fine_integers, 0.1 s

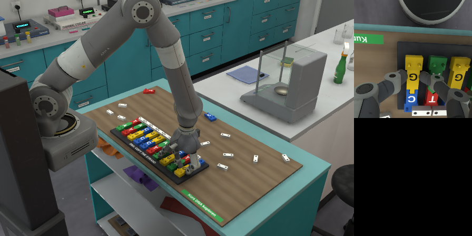R 414 -246 51, 1 5 -100, 17 98 5, 20, tips 0 -22 176, 30 110 168, 0 21 178, -30 115 166. Base. Camera -447 -903 945, 66 53 -53, 63 -78 0
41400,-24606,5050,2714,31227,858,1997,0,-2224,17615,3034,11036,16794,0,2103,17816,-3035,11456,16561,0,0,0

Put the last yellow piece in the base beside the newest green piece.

41406,-24614,4839,2715,31221,850,544,0,-1868,17474,3034,11017,16807,0,1566,17642,-3034,11680,16381,-18,0,-2
